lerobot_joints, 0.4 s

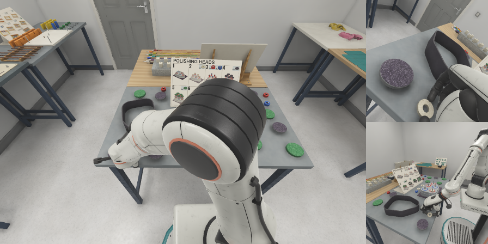R joints -56 16 127 -79 34 103, 423 376 -3, 0 0 -100, 99 10 0, 18, tips 24 38 154, 24 95 155, 9 61 96, -14 58 86, -30 57 78. Torso joints 528. Base. Camera 19 156 713, 66 -2 -75, -3 -100 0
{"j1.pos": -55.5, "j2.pos": 16.4, "j3.pos": 127.3, "j4.pos": -79.3, "j5.pos": 33.5, "j6.pos": 102.9, "grip.pos": 14, "thumb_x.pos": 23.9, "thumb_y.pos": 38.3, "thumb_z.pos": 153.9, "index_x.pos": 24.1, "index_y.pos": 95.0, "index_z.pos": 155.4, "middle_x.pos": 8.7, "middle_y.pos": 61.0, "middle_z.pos": 96.4, "ring_x.pos": -13.7, "ring_y.pos": 57.5, "ring_z.pos": 86.0, "little_x.pos": -29.8, "little_y.pos": 57.3, "little_z.pos": 77.9, "t1.pos": 528.2, "forward.pos": 0.0, "left.pos": 0.0, "turn_left.pos": 0.0}

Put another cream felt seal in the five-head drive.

{"j1.pos": -53.9, "j2.pos": 9.6, "j3.pos": 127.8, "j4.pos": -70.0, "j5.pos": 33.9, "j6.pos": 88.6, "grip.pos": 3, "thumb_x.pos": 23.9, "thumb_y.pos": 42.5, "thumb_z.pos": 153.4, "index_x.pos": 24.1, "index_y.pos": 92.2, "index_z.pos": 155.3, "middle_x.pos": 8.7, "middle_y.pos": 63.5, "middle_z.pos": 91.8, "ring_x.pos": -14.6, "ring_y.pos": 60.0, "ring_z.pos": 81.7, "little_x.pos": -30.2, "little_y.pos": 58.5, "little_z.pos": 73.9, "t1.pos": 528.3, "forward.pos": -0.1, "left.pos": 0.0, "turn_left.pos": 0.0}
